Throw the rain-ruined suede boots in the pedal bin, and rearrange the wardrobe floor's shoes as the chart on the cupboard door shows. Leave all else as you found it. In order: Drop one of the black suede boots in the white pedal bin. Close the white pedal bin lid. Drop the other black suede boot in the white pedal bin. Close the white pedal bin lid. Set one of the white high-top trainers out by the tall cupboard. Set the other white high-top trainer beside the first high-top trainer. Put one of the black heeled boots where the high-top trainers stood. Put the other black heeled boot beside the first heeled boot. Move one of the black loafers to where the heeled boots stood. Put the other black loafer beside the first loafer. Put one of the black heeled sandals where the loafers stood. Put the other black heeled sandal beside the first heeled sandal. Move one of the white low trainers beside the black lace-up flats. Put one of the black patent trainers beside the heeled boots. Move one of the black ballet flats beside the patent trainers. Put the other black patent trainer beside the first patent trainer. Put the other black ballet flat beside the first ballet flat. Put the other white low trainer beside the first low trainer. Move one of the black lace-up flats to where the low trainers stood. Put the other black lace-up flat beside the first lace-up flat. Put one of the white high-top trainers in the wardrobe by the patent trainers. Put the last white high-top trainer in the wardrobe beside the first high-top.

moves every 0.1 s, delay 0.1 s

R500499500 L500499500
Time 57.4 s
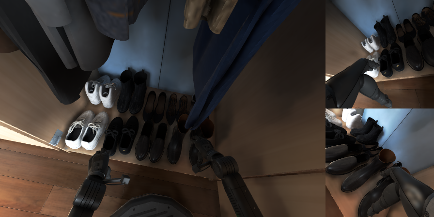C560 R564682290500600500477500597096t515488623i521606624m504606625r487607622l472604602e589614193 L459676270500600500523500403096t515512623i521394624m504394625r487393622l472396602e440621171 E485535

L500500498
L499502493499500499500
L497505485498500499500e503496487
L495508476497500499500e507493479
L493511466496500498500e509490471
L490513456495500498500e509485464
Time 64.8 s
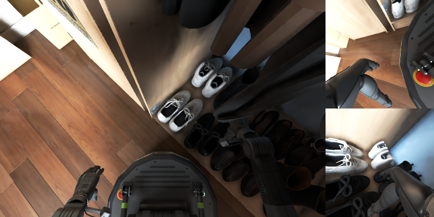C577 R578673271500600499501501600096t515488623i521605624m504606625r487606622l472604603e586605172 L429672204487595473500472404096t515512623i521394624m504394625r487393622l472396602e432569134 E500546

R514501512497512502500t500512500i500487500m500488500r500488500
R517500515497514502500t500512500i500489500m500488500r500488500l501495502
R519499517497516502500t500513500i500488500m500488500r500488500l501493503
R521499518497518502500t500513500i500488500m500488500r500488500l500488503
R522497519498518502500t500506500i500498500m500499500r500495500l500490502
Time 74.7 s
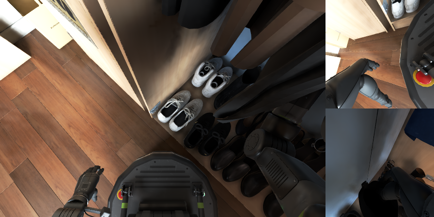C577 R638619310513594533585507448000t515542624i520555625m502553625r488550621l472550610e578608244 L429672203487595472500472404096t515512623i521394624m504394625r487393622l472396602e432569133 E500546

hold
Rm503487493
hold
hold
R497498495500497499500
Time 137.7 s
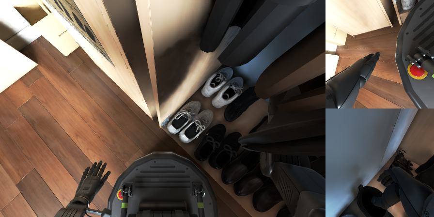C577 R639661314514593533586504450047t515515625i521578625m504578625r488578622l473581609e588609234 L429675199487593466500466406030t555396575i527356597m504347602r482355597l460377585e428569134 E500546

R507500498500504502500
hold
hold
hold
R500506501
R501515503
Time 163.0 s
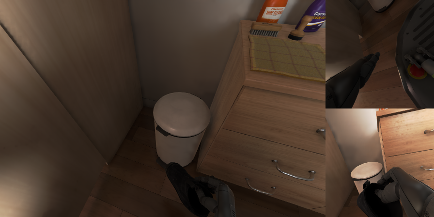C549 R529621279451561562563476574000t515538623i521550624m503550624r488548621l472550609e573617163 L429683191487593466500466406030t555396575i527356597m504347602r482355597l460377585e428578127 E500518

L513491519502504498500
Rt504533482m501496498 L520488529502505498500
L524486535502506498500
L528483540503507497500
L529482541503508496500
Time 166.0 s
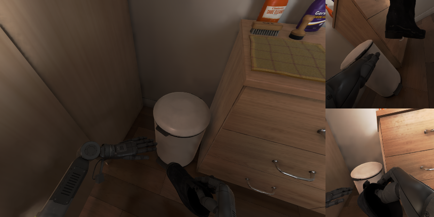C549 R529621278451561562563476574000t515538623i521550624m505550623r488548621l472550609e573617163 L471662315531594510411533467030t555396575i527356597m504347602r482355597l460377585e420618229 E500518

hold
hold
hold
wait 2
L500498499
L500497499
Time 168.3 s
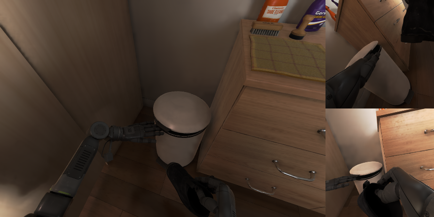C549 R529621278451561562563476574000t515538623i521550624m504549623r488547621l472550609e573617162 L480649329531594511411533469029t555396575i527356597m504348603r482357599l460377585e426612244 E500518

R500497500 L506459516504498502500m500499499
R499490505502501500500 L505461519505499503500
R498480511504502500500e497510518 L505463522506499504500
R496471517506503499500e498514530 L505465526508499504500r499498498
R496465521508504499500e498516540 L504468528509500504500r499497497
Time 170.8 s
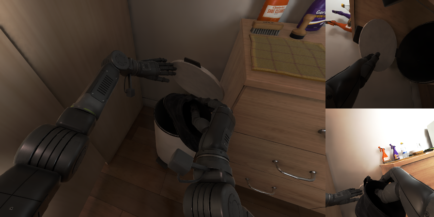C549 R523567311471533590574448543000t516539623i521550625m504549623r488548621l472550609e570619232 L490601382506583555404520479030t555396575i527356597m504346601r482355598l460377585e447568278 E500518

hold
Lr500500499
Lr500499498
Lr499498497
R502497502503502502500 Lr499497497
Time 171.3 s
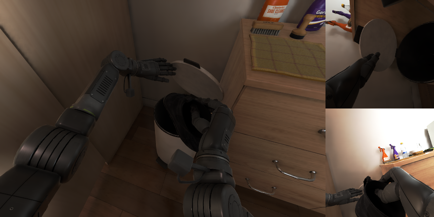C549 R523567311471533590574448543000t516539623i521550625m504549623r488548621l472550609e570619232 L490601382506583555404520479030t555396575i527356597m504346601r483357600l460377585e447568278 E500518

R505497507507504504500 Lr499498498
R508498512510506506500 Lr499498498
R510500515513507507500 Lr499498498
R511503517515508507500e502501497
R511508517516509506500e501500499
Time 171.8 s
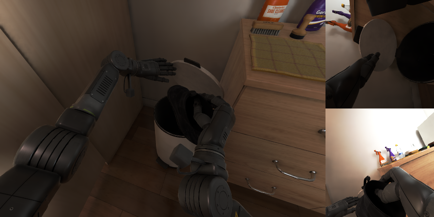C549 R527567316476519595581449530000t516539623i521550625m504549623r488548621l472550609e570620231 L490601382506583555404520479030t555396575i527356597m504346601r482355597l460377585e447568278 E500518

R509514518514508506500e500499502 Lr500498497
R507522518510507505500e504495509
R504526519505505505500e503494511
R501528519500503505500e495497508 Lr499501500
R498528519496502505500t504532484i498475485r500497499e490500505 Lr500502502
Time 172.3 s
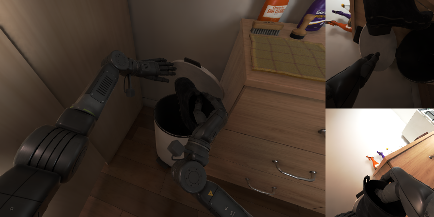C549 R531576327489498599588453509000t515539623i521551625m504549623r488548621l472550609e572619232 L490601382506583555404520479030t555396575i527356597m504346601r482353594l460377585e447568278 E500518

R497528519494501504500
R497528519494500504500
R497528519494500504500 L500499498r500501501
R496526518493500504500r501496498 Lr500501502
R496527519493499504500
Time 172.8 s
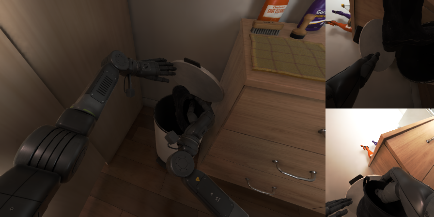C549 R530593338490507599591461512000t515539623i520551625m504550623r487548621l472550609e566619234 L490601382506583555404520479030t555396575i527356597m504346601r483355597l460377585e447568278 E500518

R497527519494499504500
R497528518494500504500e491495510
R496527518493500503500 Lr499499499
R497525518494499503500
R498522515495499503500
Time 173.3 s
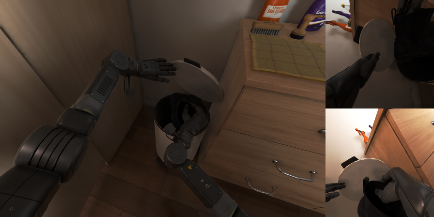C549 R528609348489520597593469517000t515539623i520550625m504550623r487548621l472550609e560617239 L490601382506583555404520479030t555396575i527356597m504346601r483356598l460377585e447568278 E500518

R499517511496500502500t504527487i498478488m501495498 Lr499499498
R499508506497500502500t501512496i499490496m500498499r501499499 Lr499499499
R499501501t500499500i500501500m500501500r500501500 Lr499499498
Rr500501500l500501500 Lr499500499
Rt501499500i500502500m500502500r500502500l500503500
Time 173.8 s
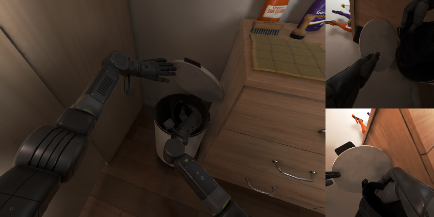C549 R527618354487526596594473520000t514537624i520551625m504550623r487549621l472550609e557616241 L490601382506583555404520479030t555396575i527356597m504346601r482354597l460377585e447568277 E500518

Rt501500499i500503500m500502500r500502500l500504500 Lr500499498
Rt502499499i500506500m500505500r500505500l499505500 Lr500498497
Rt501492500i500513500m500512501r500514500l500515500
Rt500486501i500517501m500517502r500519501l500519500 Lr500497496
Rt500485501i500517501m500518501r500520500l500518501 Lr500497495
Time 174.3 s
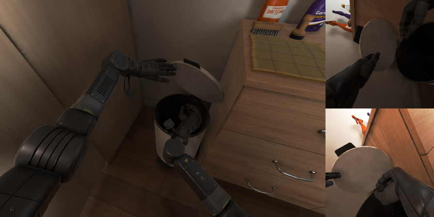C549 R527618354487526596594473520010t515532623i520558625m504557624r487556622l471558609e557616241 L490601382506583555404521479030t555396575i527356597m504346601r482358601l460377585e447568278 E500518

Rt500491500l500512500 Lr500497495
Rt500496500i501505500m500506500l501506500 Lr500496494
Lr500496494
Rr501500500 Lr499496493
Ri500501500 Lr499497493
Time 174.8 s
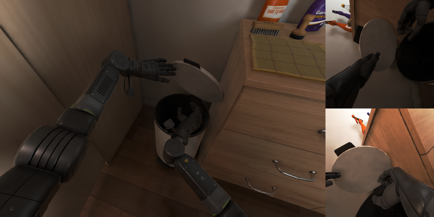C549 R527618354487526596594473520041t515519624i521574626m504575625r487576622l472577609e557616241 L490601382506583555404521479030t555396575i527356597m504346601r483357600l460377585e447568278 E500518

R497493494499499499500 Lr499496492
R493486487497497499500 Lr499497493
R489479480495496498500
R487475474494495498500e506505490
R486473468493494498500e507506489 Lr499500500
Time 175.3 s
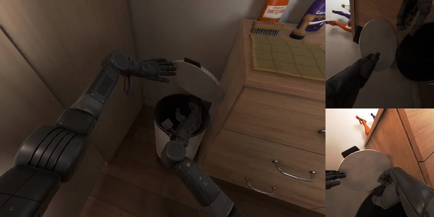C549 R524612347484531594593473525041t515519624i521575626m504575625r488576622l473577609e558618238 L490601382506583555404520479030t555396575i527356597m504346601r482353592l460377585e447568278 E500518

R488472464493493497500e510504491 Lr499500501
R490473459492493497500e516501495
R492475457492493497500e515501495 Lr500501503
R494480458493493498500e510503492
R496483460493494498500e506504491 Lr500501503
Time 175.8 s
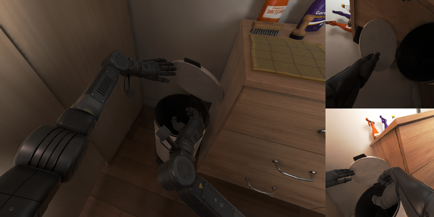C549 R518599327474545585587473541041t515519624i521575626m504575625r488576622l473577609e564620234 L490601382506583555404521479030t555396575i527356597m504346601r482353594l460377585e447568278 E500518

R498486466494495498500 Lr500502502
R499489474496496498500 Lr500501502
R499493484498498499500 Lr500501501
hold
Lr500501501
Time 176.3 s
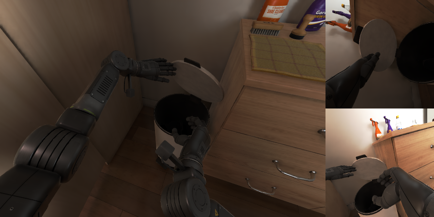C549 R517594313470553580583474549041t515519624i521575626m504575625r488576622l473577609e566621230 L490601382506583555404521479030t555396575i527356597m504346601r483355597l460377585e447568278 E500518

R500499500500500500500
R500499499t500498500i500501500m500502500r500502500l500502500 L500498497
R503504492499498500500t500497500i500503500m500503500r500503500l500503500 L497500490498500499500
R506511483499496499500m500503500l500503500 L494504479496500497500r500499499
R510519473498493499500e531503474 L492509467493500496500
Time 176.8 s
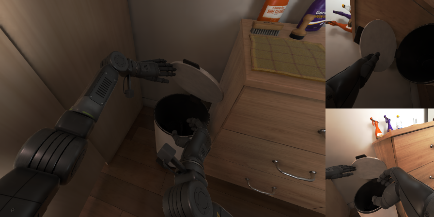C549 R517596311468553578582475551045t515517624i521577626m504577625r488578622l473580609e567622228 L489602380507584553405521479030t555396575i527356597m504346601r483356598l460377585e446570277 E500518

R512524467497491499500e540500468 L491513459491500495500
R514528462497490498500e546496462 L490516456489500494500
R514530459497489498500e549490458 L491520457488500493500
R515529460497490499500e549484460 L492523458488500493500
R514528462497490499500e546479465 L494525459488500494500
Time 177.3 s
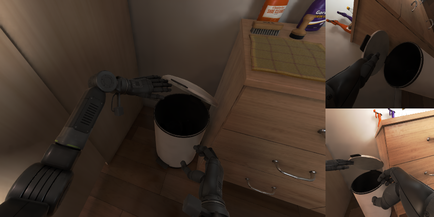C549 R524611292457558569572475565047t515516624i521578625m504578625r488578622l473581609e588621210 L485611358516591538407527474030t555396575i527356597m504346601r483355598l460377585e433590267 E500518

R511523468497492498500e537479473 L494528462489500494500
R509518475498493499500 L495531463489500494500
R505510485 L495534465490501494500
R502504494499498499500 L494537468490501495500
R500500499 L493538472492501496500r499500499
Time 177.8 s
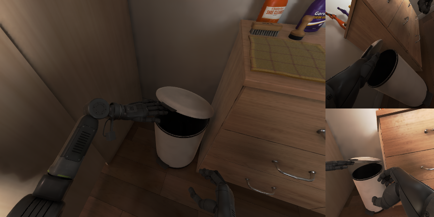C549 R528621279450561562563477574047t515516624i521578625m504578625r488578622l473581609e606611197 L482628338526594520410531469030t555396575i527356597m504346601r483355598l460377585e426605253 E500518

R500499500500500500500 L492538476494502497500
L493537481496502497500
L494534486r501500500
L495532491499501499500r501500501
L496529496500501499500
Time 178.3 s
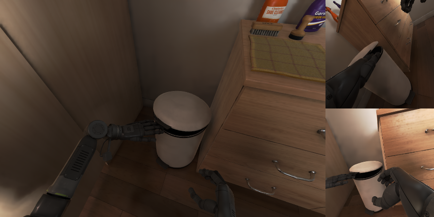C549 R528621279450562561563477574047t515516624i521578625m504578625r488578622l473581609e606611196 L479648327531594511411533468030t555396575i527356597m505346601r482356598l460377585e424612243 E500518

L495526496r500499499
L494523493500501500500r499498498
L489517487501501500500r499497497
L484511480
L481506478500501500500r500501500
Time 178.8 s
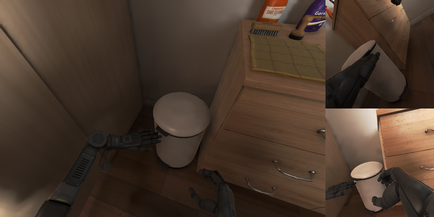C549 R528621279450562561563477574047t515516624i521578625m504578625r488578622l473581609e606611197 L475661323532594511411534470030t555396575i527356597m505346602r482354596l460377585e425614240 E500518

L483501481
L490499488
L497499495
hold
hold
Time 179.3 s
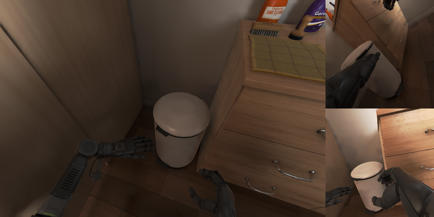C549 R528621279450562561563477574047t515516624i521578625m504578625r488578622l473581609e606611197 L470662316532594511411534471030t555396575i527356597m505346602r482355597l460377585e420617232 E500518

hold
hold
L500499500
R500499500 L500499501
L500499502
L500499501
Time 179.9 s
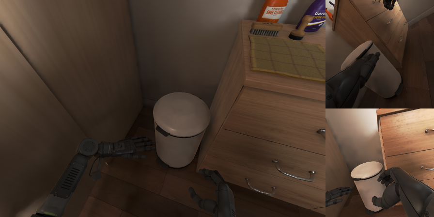C549 R528621279450562561563477574047t515516624i521578625m504578625r488578622l473581609e606611197 L469662317532594510411534471030t555396575i527356597m505346602r482355597l460377585e420616232 E500518

hold
hold
L499503490498497501500
L498507480496495503500
L497510472495494504500
L496511467495493504500
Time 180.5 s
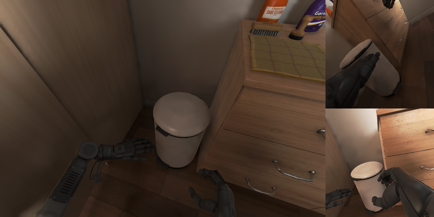C549 R528621279450562561563477574047t515516624i521578625m504578625r488578622l473581609e606611197 L469664313530595509411531467030t555396575i527356597m505346602r482355597l460377585e419618229 E500518

L494511460494491505500
L493510455493489506500
L493507451493487506500e490504449
L492503449494486505500e493502446
L491499448494485505500e495498444
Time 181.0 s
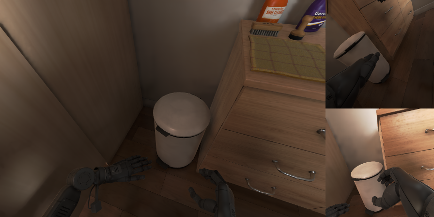C549 R528621279450562561563477574047t515516624i521578625m504578625r488578622l473581609e606611197 L466670291520598502417518448030t555396575i527356597m505346602r482355597l460377585e413621206 E500518

L490495449495484505500e498494444
L490495451495484505500e503491444
L489497452495484505500e508489445
L487501454495484505500e512487446
L485505455495484505500e516485449
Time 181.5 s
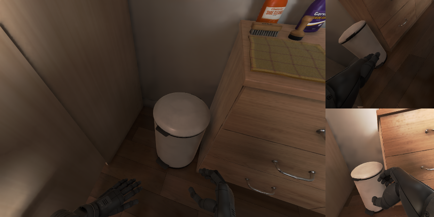C549 R528621279450562561563477574047t515516624i521578625m504578625r488578622l473581609e606611197 L460669265511599497435505425030t555396575i527356597m505346602r482355597l460377585e413617176 E500518

L483511457494484505500e519484453
L482515456493484505500
L481518457493485505500
L480518456493486506500
L480517453493487507500
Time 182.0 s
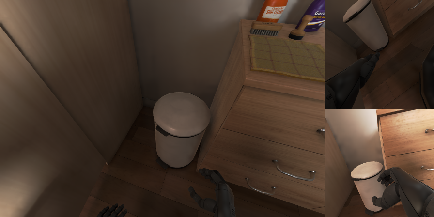C549 R528621279450562561563477574047t515516624i521578625m504578625r488578622l473581609e606611197 L451675241504599489460491409030t555396575i527356597m505346602r482355597l460377585e423608151 E500518

L480514453494488507500e511474471
L480511452494489507500e501470473
L480508451494490507500e499469476
L481505451494491507500e499469478
L482503454494492507500e499471481
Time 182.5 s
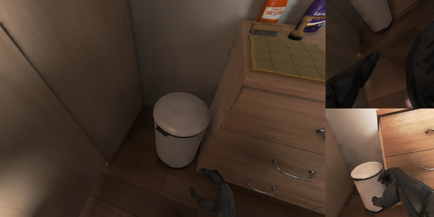C549 R528621280450562561563477574047t515516624i521578625m504578625r488578622l473581609e606611198 L439683215496597477483477404030t555396575i527356597m505346602r482355597l460377585e427593135 E500518

L484501460495493506500e502474484
L486500465496494506500e502477487
L489500470497495505500e499481491
L491500475497497504500e500485493
R500499500 L495499486e503491495
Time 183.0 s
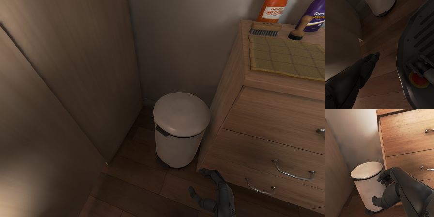C549 R528621279450562561563477574047t515516624i521578625m504578625r488578622l473581609e606611197 L431683194489594468498468405030t555396575i527356597m505346602r482355597l460377585e427579127 E500518

L498499495
hold
hold
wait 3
L500500501
hold
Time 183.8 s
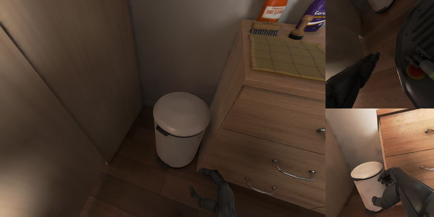C549 R528621279450562561563477574047t515516624i521578625m504578625r488578622l473581609e606611197 L430683190488594467500466406030t555396575i527356597m505346602r482355597l460377585e428577126 E500518

hold
hold
Re496502494
Re488506481
Re481509471
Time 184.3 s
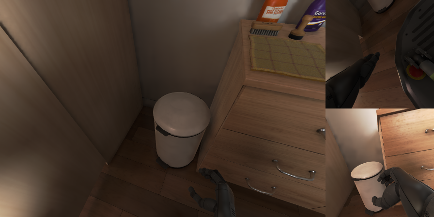C549 R528621279450562561563477574047t515516624i521578625m504578625r488578622l473581609e606612196 L430683191488593467500466406030t555396575i527356597m505346602r482355597l460377585e428577126 E500518

Re478509468
Re475509468
Re475507472
hold
hold
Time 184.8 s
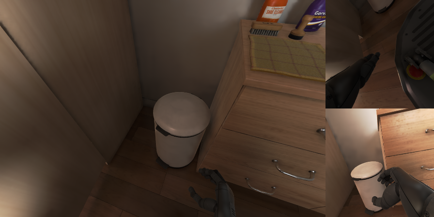C549 R529621279450562561563477574047t515516624i521578625m504578625r488578622l473581609e595616181 L430683191488594467500466406030t555396575i527356597m505346602r482355597l460377585e428577126 E500518

hold
hold
B498501500
B493504501
B487508503
L500500499 B481512505
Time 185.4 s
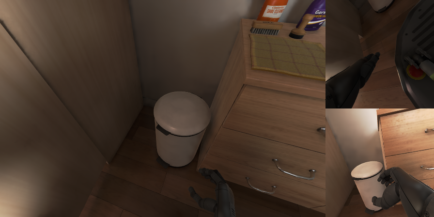C549 R528621279450562561563477574047t515516624i521578625m504578625r488578622l473581609e594616180 L429683190488593466500466406030t555396575i527356597m505346602r482355597l460377585e428577127 E500518

B475516506
B469519506
B464522507
B459525509
B454528511
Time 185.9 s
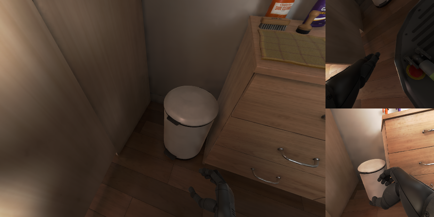C549 R528621279450562561563477574047t515516624i521578625m504578625r488578622l473581609e595616182 L430683190488593467500466406030t555396575i527356597m505346602r482355597l460377585e429577129 E500518

B450531511
B446533511
B443535512
B441536513
B440536513
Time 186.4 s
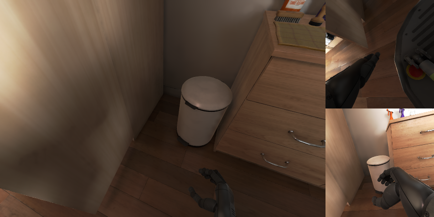C549 R529621279450562561563477574047t515516624i521578625m504578625r488578622l473581609e596616183 L430683190488593467500466406030t555396575i527356597m505346602r482355597l460377585e430577130 E500518

B438537514
B437538514
B437538514
B438538513
B440537513
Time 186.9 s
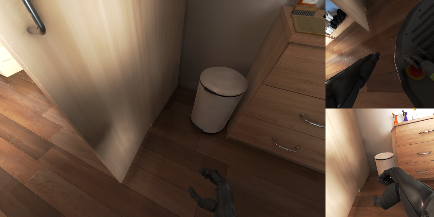C549 R529621280450562561563477574047t515516624i521578625m504578625r488578622l473581609e596616183 L430683191488594467500467406030t555396575i527356597m505346602r482355597l460377585e430578130 E500518

B442535512
B445534512
B448532511
B450530511
B454527510
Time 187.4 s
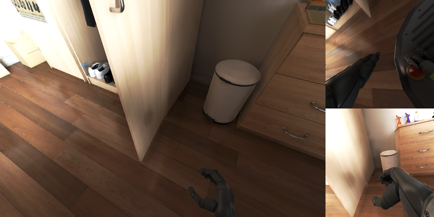C549 R529621279450562561563477574047t515516624i521578625m504578625r488578622l473581609e596616182 L430683190488594467500466406030t555396575i527356597m505346602r482355597l460377585e430577129 E500518

B460525509
B465522508
B470518507
B476515505
B482511504
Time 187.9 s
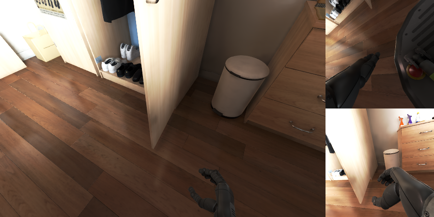C549 R529621280450562561563477574047t515516624i521578625m504578625r488578622l473581609e595616181 L430683191488594467500467406030t555396575i527356597m505346602r482355597l460377585e429578128 E500518

B488508502
B494504501
B500503501
B505505503
B509510505
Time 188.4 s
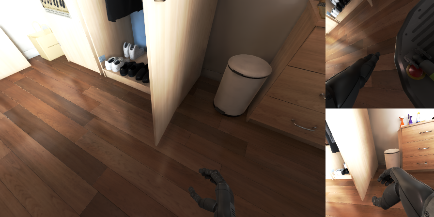C549 R528621280450561561563477574047t515516624i521578625m504578625r488578622l473581609e594616180 L430683191488594467500467406030t555396575i527356597m505346602r482355597l460377585e428578127 E500518

B512515506
B516521508
B520525511
B523530513
B526534515
